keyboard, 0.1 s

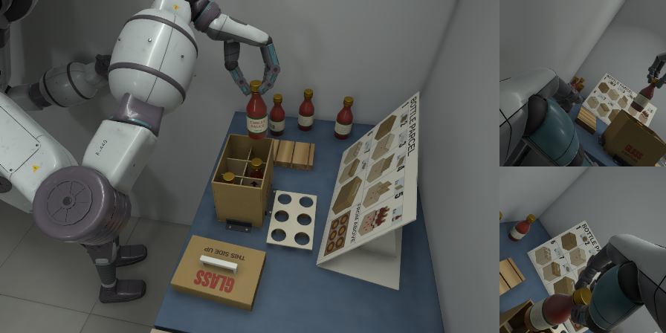R -1 435 681, 16 95 -28, 98 -12 13, 17, tips 22 37 153, 31 78 154, 5 70 153. L -312 631 945, 47 28 -84, -88 24 -41, 119, tips 21 13 152, 30 -130 154, 6 -130 154. Camera 776, -2 72 70, 100 3 0

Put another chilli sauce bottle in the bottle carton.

R> d1 f2 s3 x15
